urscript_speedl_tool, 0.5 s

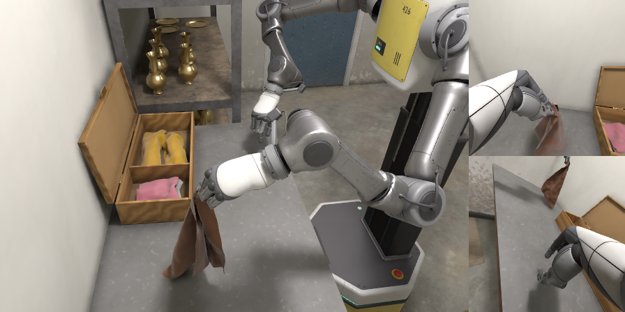R 103 660 964, -3 100 -7, -57 -7 -82, 21, tips 14 25 134, 16 77 135, 7 47 80, -11 43 72. L -59 465 480, -51 80 31, 76 25 60, 0, tips 17 -43 135, 18 -57 136, 7 -48 68, -11 -47 60. Base. Camera 742, 0 61 79, 100 0 0

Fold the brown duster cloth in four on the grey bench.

speedl(in_tool([0.000, 0.000, 0.000, 0.00, 0.00, 0.00]), a=5) # right
rq_move(203) # right
set_thumb([0.000, 0.000, 0.000]) # right
set_index([0.000, 0.000, 0.000]) # right
set_middle([0.000, 0.000, 0.000]) # right
set_ring([0.000, 0.000, 0.000]) # right
speedl(in_tool([0.093, 0.064, -0.108, 0.01, 0.09, 0.33]), a=5) # left
rq_move(255) # left
set_thumb([0.000, 0.000, 0.000]) # left
set_index([0.000, 0.000, 0.000]) # left
set_middle([0.000, 0.000, 0.000]) # left
set_ring([0.000, 0.000, 0.000]) # left
set_base([0.000, 0.000, 0.000])
